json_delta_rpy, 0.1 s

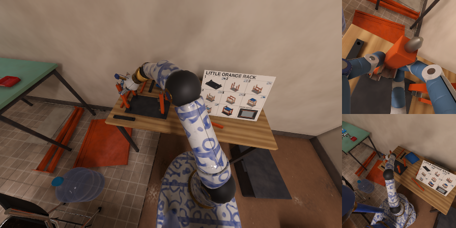R 534 492 957, 12 77 -63, 99 -15 0, 9, tips 0 -28 145, 5 1 146, -4 1 146. Base. Camera 13 156 1445, 58 4 -81, 7 -100 0

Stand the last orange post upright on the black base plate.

{"arm": {"position": {"x": 0.2, "y": -0.4, "z": -7.5}, "grip": 0.21}}
